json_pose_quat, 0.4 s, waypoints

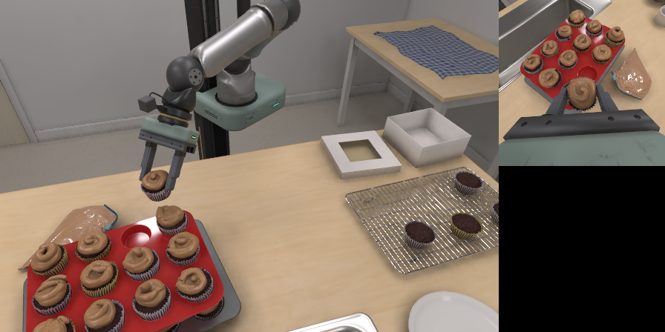R 430 -581 189, 22 -60 -77, -94 -34 0, 54. Base. Camera 964 -832 689, -55 54 -64, 70 71 -1
{"arm": {"position": [0.430, -0.581, 0.189], "rotation": [0.196, 0.769, -0.540, 0.279], "gripper": 0.054}, "base": [0.000, 0.000, 0.000]}

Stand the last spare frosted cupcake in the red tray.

{"arm": {"position": [0.438, -0.653, 0.161], "rotation": [0.196, 0.769, -0.540, 0.280]}}
